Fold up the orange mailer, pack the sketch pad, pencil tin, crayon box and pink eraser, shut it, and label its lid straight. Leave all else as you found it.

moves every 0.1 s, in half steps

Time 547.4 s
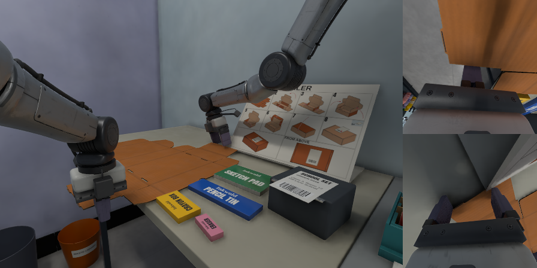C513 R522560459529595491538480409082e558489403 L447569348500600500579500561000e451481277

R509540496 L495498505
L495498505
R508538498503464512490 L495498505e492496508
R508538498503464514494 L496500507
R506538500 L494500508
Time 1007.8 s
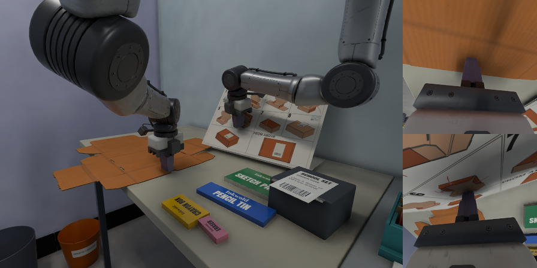C513 R536537443514595526552515416000e587499372 L474563398499600508570495571000e468489317

hold
R528518520
hold
hold
hold
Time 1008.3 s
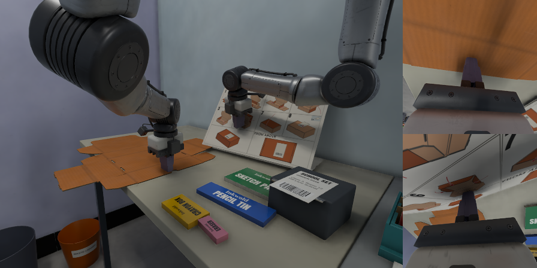C513 R536537443514595526552515416000e587499372 L474563398499600508570495571000e468489317

hold
hold
hold
hold
hold
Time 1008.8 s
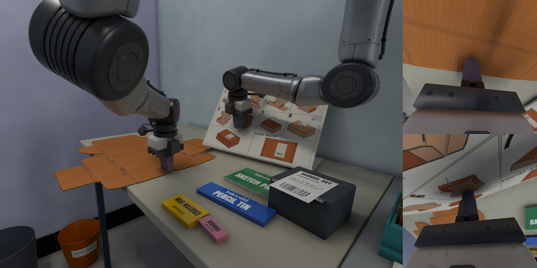C513 R537537443515595527552516416000e587499372 L474563397498600508570495571000e467489317

L476538463
R515512509 L480534468
R507510502 L485530475
R499508496 L489526480
R491504490 L495522487
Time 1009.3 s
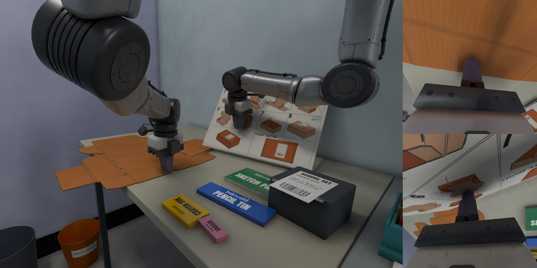C513 R536538443516595527552516416000e587499372 L474563397497600506570497571000e468489318

R486500485 L498518492
R481498480 L501512498
R479496481 L503496497
R476494479e488498495 L498474492
R474494480 L468450473500502500500
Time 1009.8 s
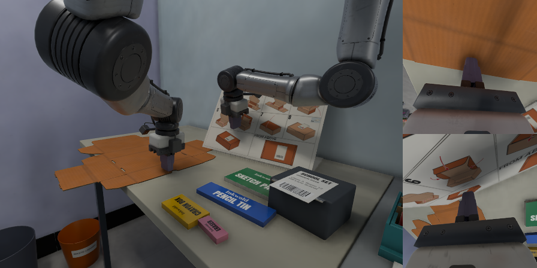C513 R532537439516595528552516416000e584499370 L474561397495600504571500571000e467489318

R474494478 L434438449501504496500e432480435
R471496476 L407448426500504494500
R476496477 L400460420499504494500
R487498489 L401470420498504492500
R497500497 L400470422498504492500
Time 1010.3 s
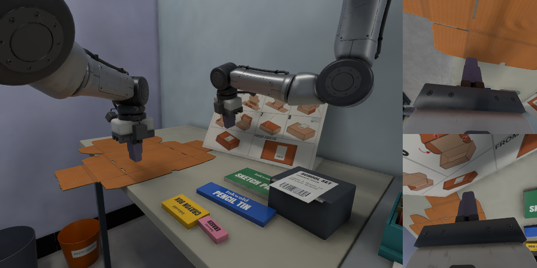C513 R526535434516595528552516416000e580498368 L453548380500600504573497568000e451483299

L398470421499502494500
L405472427499502494500
R500502500 L441484453
L477496483
hold
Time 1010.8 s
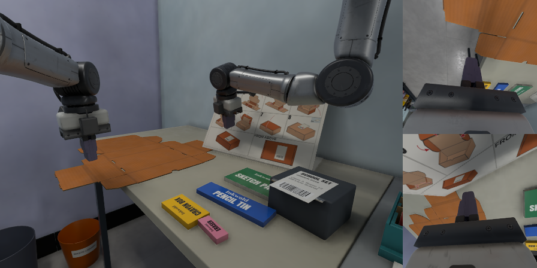C513 R526535434516595528552516416000e580498368 L434543366504600503574495567000e442475286

L502502501
hold
hold
R500502502
R501502504
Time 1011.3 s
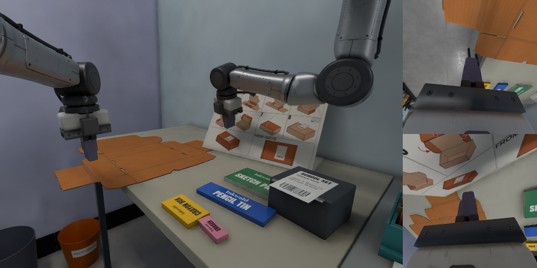C513 R526535434516595528552516416000e580498368 L434543366504600503574495567000e442475286

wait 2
R500500500
hold
R500500500500498500500
R498502500498496499500
R496504501495490497500
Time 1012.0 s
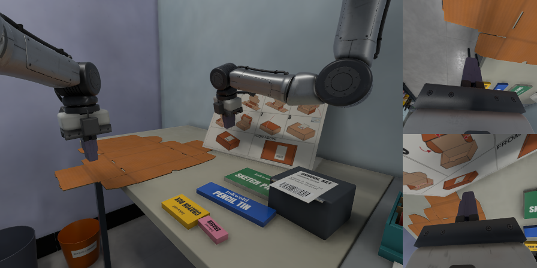C513 R526536434516595527553515417000e580498368 L435543366504600503574495567000e442475286

R494504501493480496500e495500505
R492506502491472496500e495500503
R490506500488464495500e491500504
R488508503488458493500e490500509
R486508503486450493500e488500509
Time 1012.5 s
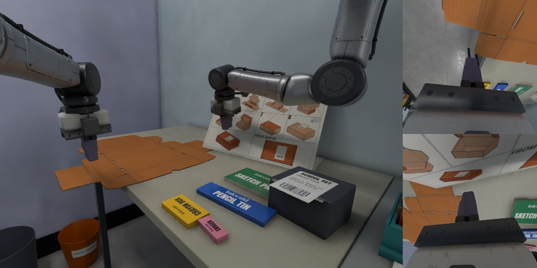C513 R524537435514596523576504435000e579498370 L435543366504600503574495567000e442475286

R484510502484444492500e488498511
R484510502484440492500e486498512
R483510504482438494500e487498514
R483510504483434496500e486500512
R482508502483432498500e486500512
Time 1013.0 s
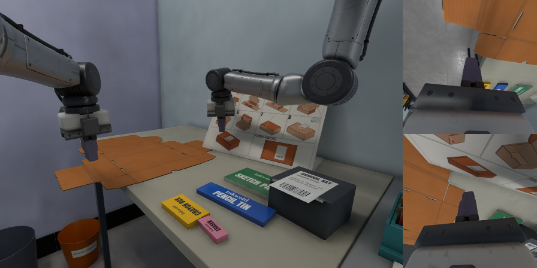C513 R519540436509599514599493486000e575498373 L435543366504600503574495567000e442475286

R482508501485434498500e486498512
R482508502485436500500e485498514
R482508502485438500500e486498512
R482506502488440501500e486498512
R484504500490446502500e488498509
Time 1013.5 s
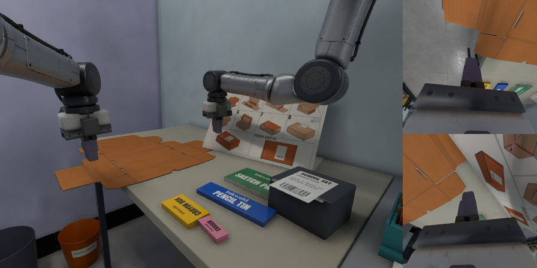C513 R515541436504600505591495541000e572497376 L434543366504600503574495567000e442475286

R485504500491452504500e492498508
R490502500493460504500e492498508
R492502502495468503500e493498506
R494502501496478501500e495498503
R496502499498486500500
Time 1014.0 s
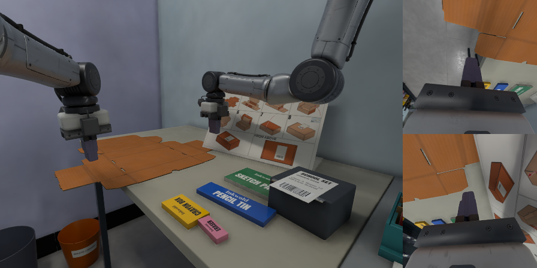C513 R512542436500600500576500566000e570497378 L434543366504600503574495567000e442475286

hold
hold
R500500500
hold
hold
R500498502
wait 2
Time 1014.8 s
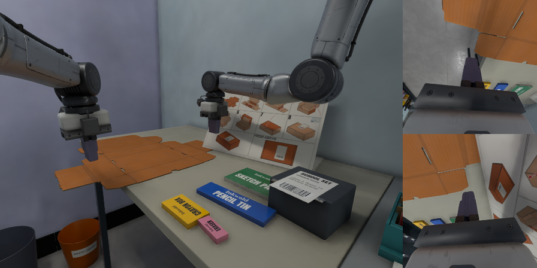C513 R512542436500600500575500567000e570497378 L434543366504600503574495567000e442475286

hold
R500502500 L500502500
R500514500e498514499 L500512500e494508500
R500530500e498532499 L502530500e494526500
R500546498e500544498 L500546500e498542500
R500552498e500544500 L502554500e502548501
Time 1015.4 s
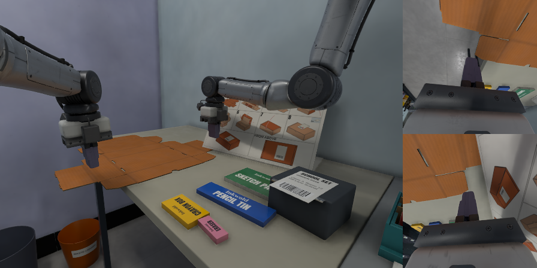C513 R512548436500600500575500567000e569502378 L435548366504600503574495567000e441480286

R500552500e500544500 L500552500e502546501
R500546500e500544500 L500546500e502546500
R500534500e500544500 L500534500e497542497
R500518500e500530500 L500518500e497526497
Re500512500
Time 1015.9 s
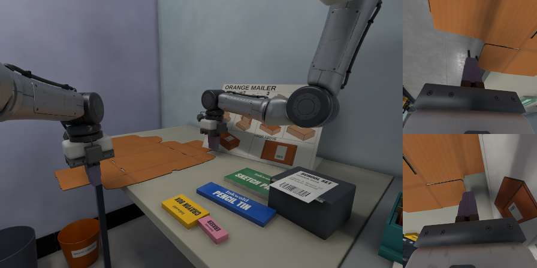C513 R512558436500600500575500567000e569512378 L435559366504600503574495567000e441491286

L498498500
hold
hold
R507502502
R512506507 L500504502
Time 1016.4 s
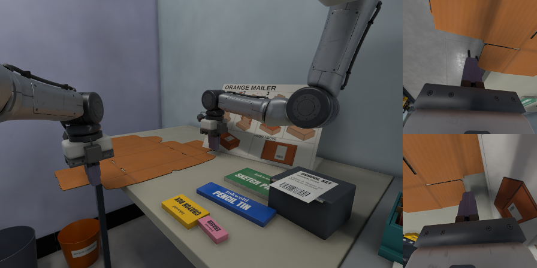C513 R513558437500600500575500567000e570512378 L435558366504600503574495567000e441490286

R510520508498502500500 L500518508499502502500
R505534505 L500532515499504502500
R500534500 L501532512
R497522497500500502500 L502520508
R492510492499500504500 L508510506
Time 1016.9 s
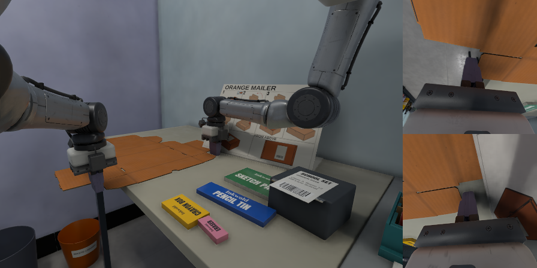C513 R513564437499600500575501566000e570512379 L435564368503600503575496566000e443492290

R489504488495500505500 L510502508
R486502487 L508496506
R486498487 L503492503
R487486489497498505500 L503482503
R489470490495498505500 L508468508503502497500
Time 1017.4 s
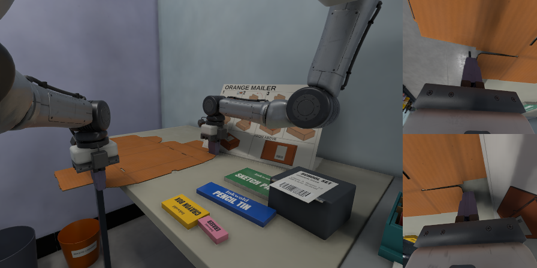C513 R512562436497600497575504566000e570512378 L436562369502600502575497566000e443493291

R484454487494500508500 L516454515506502492500
R479448483494500508500 L519446518508500492500
R479458481 L521458517
R486478487 L513478511
R508506506505500495500 L492508492
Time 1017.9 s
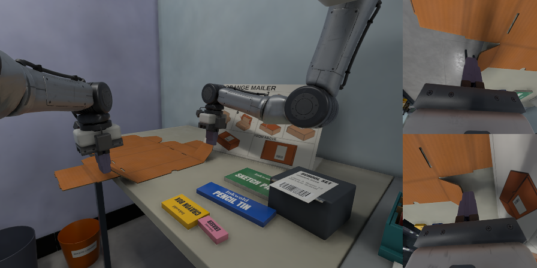C513 R509553434494600495575508566000e568512377 L439553372506600506575492566000e441491289

R527530524510500489500 L471532474
R529552524508500490500 L470552472
R515558511503500497500 L486556487
R497538497499500502500 L505540503
R487510489496500507500 L513514511
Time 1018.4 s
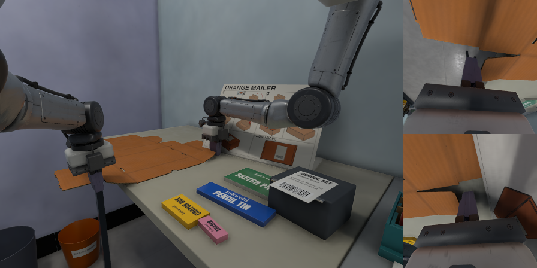C513 R513563437499600498575502566000e571513379 L435564368506600506575491566000e443493288

R480480484492500510500 L511500512
R479462483490500511500
R471452474492500508500
R460452465495500505500
R450460455497500505500
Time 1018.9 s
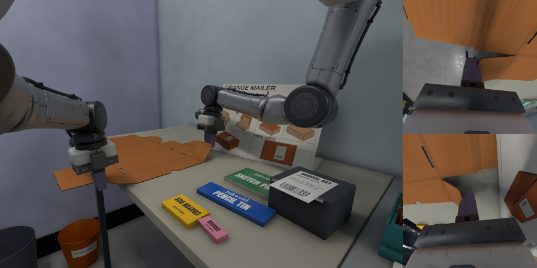C513 R506553431492599493575511566000e567512376 L436564370506600506575492566000e444493289

R444474448497500505500e484496492
R444490450497500503500e487498497
R452506458497500503500e493498504
R460530463e498500507
R468552471e500500506
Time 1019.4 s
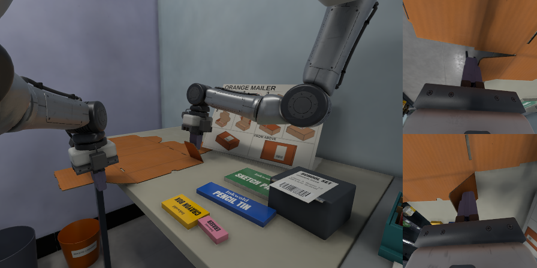C513 R494554420489599491574514565000e564511375 L436564370506600506575492566000e444493289

R483554484502500500500
R492546492501500498500 L502496501
R497532497 L508480506500500498500
R500516500 L516462515501500498500
R500506502502500500500 L527452524
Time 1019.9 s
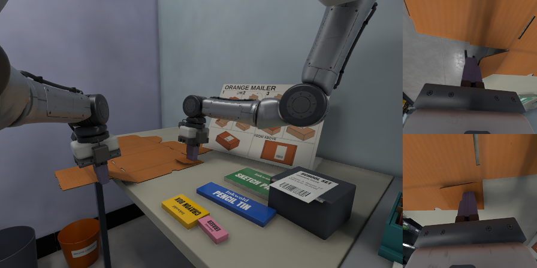C513 R492562418490599491575513565000e563511376 L438558371507600507575490566000e443493289

L537452534503502497500
L548460544
L555472548503500495500e507508535
L555490548
L550508545503500497500
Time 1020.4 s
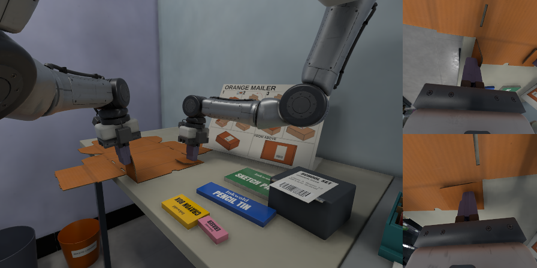C513 R492562418491599492575512565000e563511376 L450550381509599509575487565000e444494296

L542532537
L534552529
L518552516498500500500
L510546508497500503500
L503532503
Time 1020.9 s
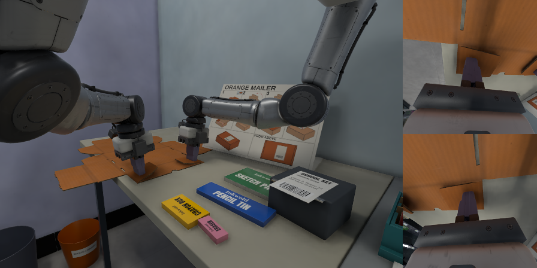C513 R492562418491599492575513565000e563511376 L456562387509599508575488565000e451498303

R503502503 L498514499
R516480515503500497500 L484480485499500502500
R535458532505500495500 L464458470495500505500
R553458548 L443458454
R557476564 L426478451
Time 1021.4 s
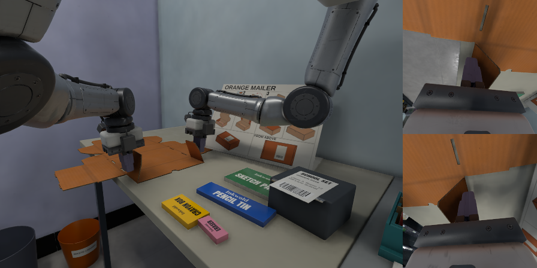C513 R500556426493600494575510566000e567512378 L448556380507600506575491565000e447496298

R532494587 L410494471
R491500603 L401500506500500502500
R454500611 L394500539505500505500
R436498605502500501500 L396502555510498508500
R427500595510500506500 L407504565516498515500
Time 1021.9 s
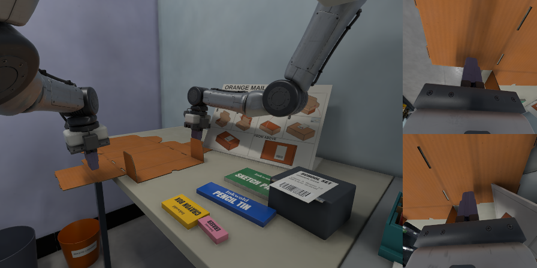C513 R493556451492600494575509566000e560507397 L423556385503599511575491566000e441490302

R422500592518502514500 L416504575519498520500e493484564
R421500594529504526500 L418502583522498521500e497482569
R422498600537504532500 L416500583524496521500e502482574
R442500607542504535500 L417500581524496521500
R465502608540504535500 L424502577522498521500
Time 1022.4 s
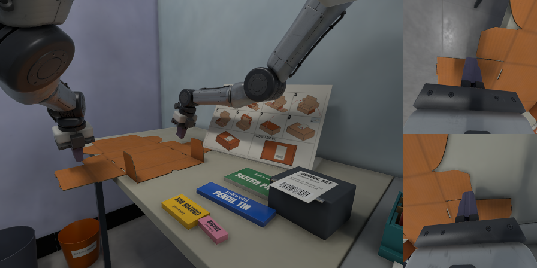C513 R476555474472594519574509566000e548498411 L403556403487595527575491566000e440486320

R487504573527504524500 L453500551516498515500
L484500520
hold
hold
hold
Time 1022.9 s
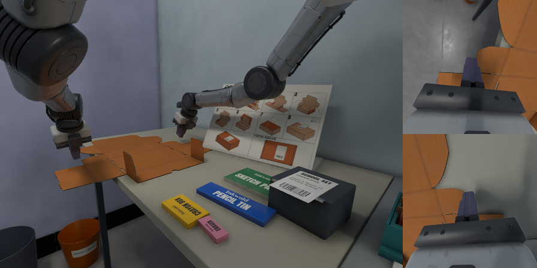C513 R474556483463588530575509566000e549497414 L397557410481592534575491566000e442484327

hold
R500500500 L499500502
R500500500 L499500504
R500500502
hold
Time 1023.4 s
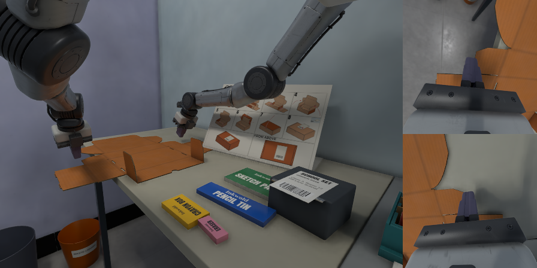C513 R474556483463588530575509566000e549497414 L397556411481592534575491566000e442483328

hold
hold
R498518500505500497500 L502518500495500503500
R494534500508498492500 L500534502492500508500
R495534497 L503536503
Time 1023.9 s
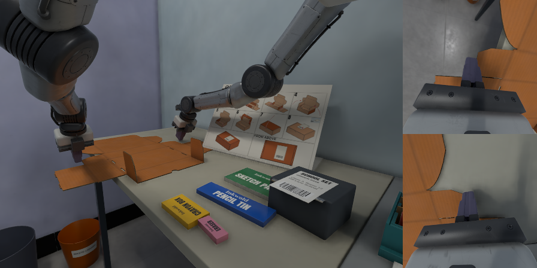C513 R474560483466588532574504567000e547496415 L397561411478593530575496566000e444483332

R496520499 L503526503
R492510494 L506512507
R487504489 L511502512
R486502487 L508494508
R486498487 L505490503
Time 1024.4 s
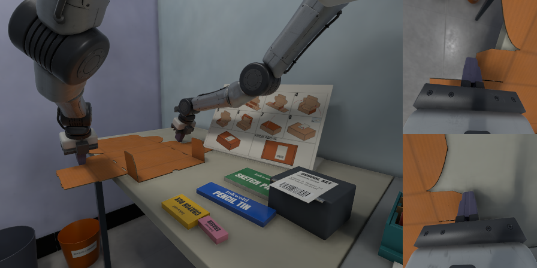C513 R473562483467588533575503567000e545494415 L399563412477593530575497566000e446483335

R486486487499500502500 L505480503
R487470489497500505500 L506466509503500497500
R484454485494500508500 L514452515507500494500
R479448483492500508500 L519446520508500492500
R479458481 L521458517
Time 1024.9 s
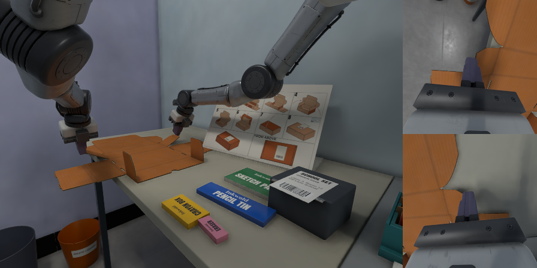C513 R470552480464588531575508566000e547496413 L400553414480592533575493566000e443484329

R486478487 L513480511
R510508506 L494508491
R531534523 L475532473
R531554523 L473552474
R515556511 L486558487
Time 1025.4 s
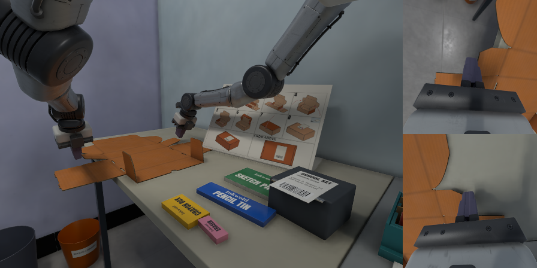C513 R473557483463588530574509566000e548496414 L397557411481592533575492566000e443484329

R495536497 L503538505
R485508491 L513514511
R479480483500500502500 L511500510
R479462481499500502500
R472452472
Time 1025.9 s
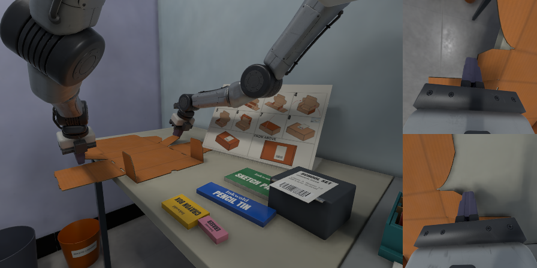C513 R470556480462588530575509566000e546496413 L399562412481592533575492566000e445484333

R462452464497500503500
R451462454
R446476448495498503500
R446492448
R449510453497500503500
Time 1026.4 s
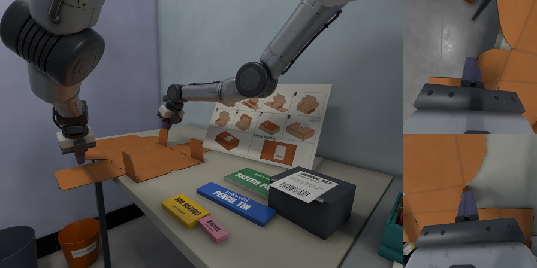C513 R458548470460587528574513566000e541495408 L399562412481592533575492566000e445484333

R459534461 L502500501
R470556470
R483554484502500500500
R491546490 L503496503
R497532495501500498500 L508480508501500498500
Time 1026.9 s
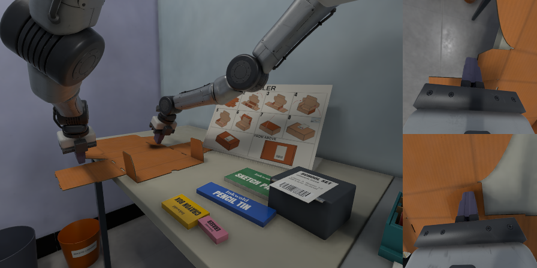C513 R452559464460587528574513566000e534491408 L399561413481592533575492566000e445484333

R500516500 L517462512
R500506500 L528452522501500498500e484498479
R502506500 L537454532503500497500
L548462542
L553474547503500497500
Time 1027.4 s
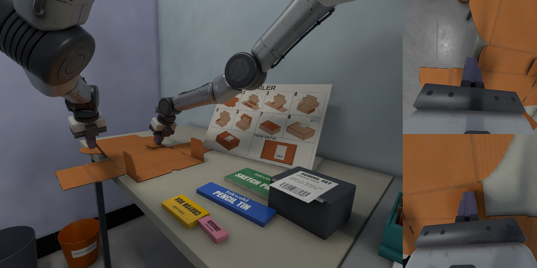C513 R452560464461588528574512566000e533489409 L407550420483592535575489566000e443484330

L555492548503500495500
L552510545
L542534535501500498500
L533554527
L520552516500500502500
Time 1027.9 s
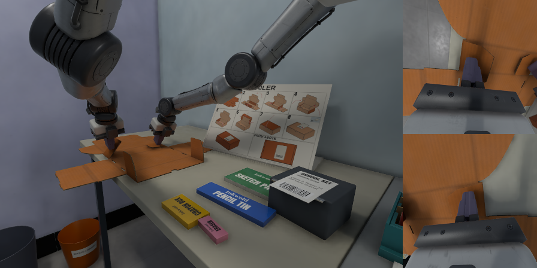C513 R452560464461588528574512566000e533489409 L418555429485592537575486565000e450484339

L511548510499500502500
L504534501499500502500
R504502501 L498512499499500502500
R516480515503500497500 L483480484497500503500
R534458529505500495500 L467458467495500505500
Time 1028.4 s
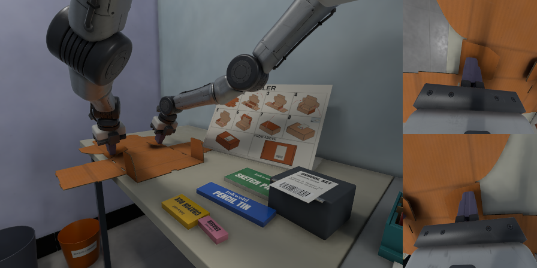C513 R454557466462588529575510566000e534491408 L417558428483592535575489565000e453484343

R555458546 L446460448495500505500
R571476546 L441478437499500502540
R591494508 L469494436500500500540e463510427
R595502451501496498540 L509500438500502500540
R577508402502480493540 L532502438498508500540
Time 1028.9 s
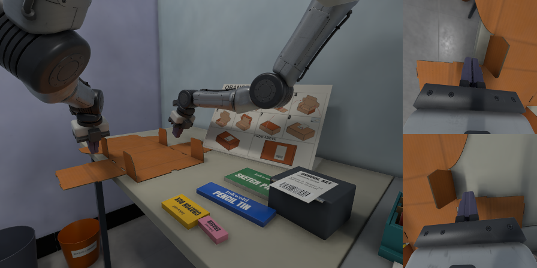C513 R474553466463588529573508568000e551503402 L410554413481592534576492565005e443486325

R546506387505462486540 L536504437494518501540
R501502382505444480540 L537500451489542505540
R470502380506430476540 L545500464482564509540
R456502375506424474540 L554500486478576510540
R460504372507422471536 L560500510477578508540
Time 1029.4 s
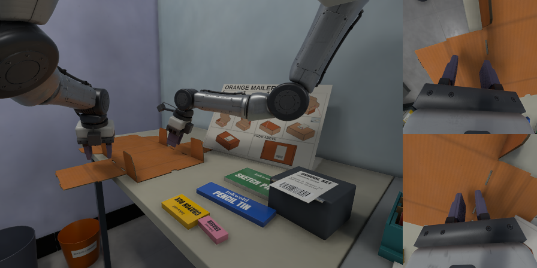C513 R472554435469594515527494596027e561509393 L422554403490596527597503523050e439487313

R470504371507422471500 L559500531477578508540
R478506371507422471500 L551502541478578510539
R486508371505422472500 L539504550478578510500
R490508370505422472500 L528504555477578508500
R493508372507422471500 L515506560477578508500
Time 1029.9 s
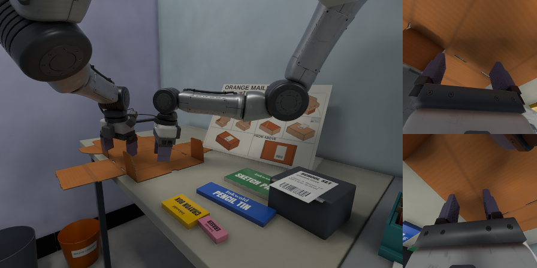C513 R468556403487599506458489590050e556508390 L433555415497599512589508455094e442482331

R493508380506428474500 L506506558480574509500
R495504423504454483500 L501504537487548507500
R499502471500482494500
hold
L500500500500500500500
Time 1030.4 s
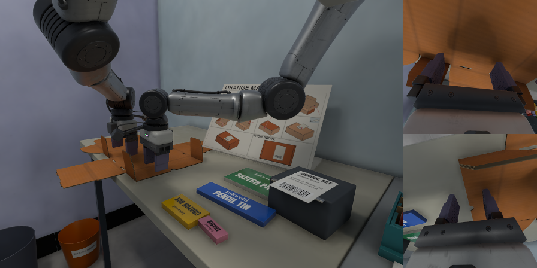C513 R467557389495600506434493575050e551506387 L433556421495600505572507431094e448478345

R500500500500500500500
hold
hold
hold
L500502498
R498500499 L499502496
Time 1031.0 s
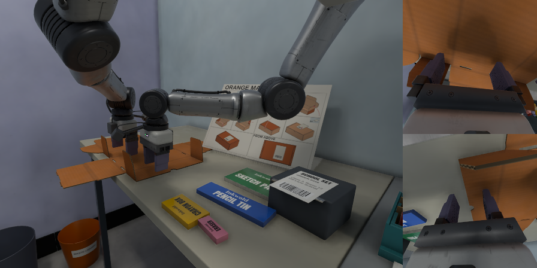C513 R467557389495600506434492575050e551506387 L433556421495600505572507431094e448478345

hold
R500500498
hold
hold
R496500507500502500500
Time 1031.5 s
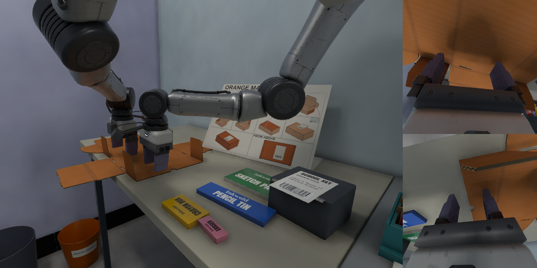C513 R467557389495600506434492575050e551506387 L433556421495600505572507431094e448478345

R493504514500504500500 L500504500
R495522512500504500500 L499522511500502500500
R499540504 L499540519500506500500
R502538501 L505542513
R499524502 L506532500
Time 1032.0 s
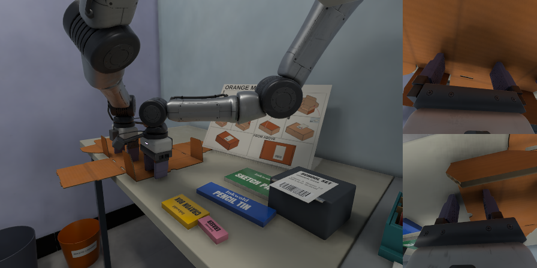C513 R467563391496600506435493576050e550506387 L433562424496600505570507429094e455478351

R489510507 L504524491
R484506512 L507528488
R480504517 L507528488
R482500519 L507528488
R489490513
